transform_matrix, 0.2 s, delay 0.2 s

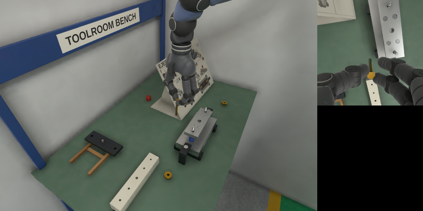R 728 -209 237, -1 1 -100, -99 11 1, 9, tips 0 -12 175, 15 22 178, -15 15 177. Base. Camera 419 265 655, 50 -59 -63, -77 -64 -1
matrix: -0.111 -0.994 -0.009 0.728 -0.994 0.111 0.006 -0.209 -0.005 0.009 -1.000 0.237; gripper: 0.009; thumb: 0.000 -0.012 0.175; index: 0.015 0.022 0.178; middle: -0.015 0.015 0.177
base: 0.000 0.000 0.000

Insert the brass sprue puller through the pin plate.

matrix: -0.111 -0.994 -0.010 0.731 -0.994 0.111 -0.001 -0.247 0.002 0.010 -1.000 0.225; gripper: 0.000; thumb: 0.000 -0.007 0.172; index: 0.015 0.023 0.178; middle: -0.015 0.008 0.174
